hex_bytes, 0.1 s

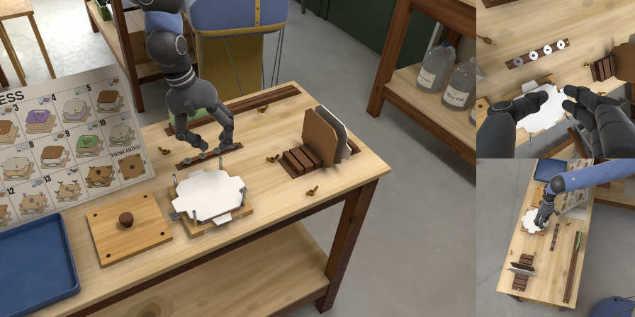R -63 633 702, 29 96 1, 96 -29 3, 26, tips 0 -25 176, 15 23 178, -15 23 178. Base. Camera 1626, 0 70 71, 100 0 0

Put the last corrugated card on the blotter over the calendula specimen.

80D8977F982F86F67ED4B800800800800800800800800800800800800
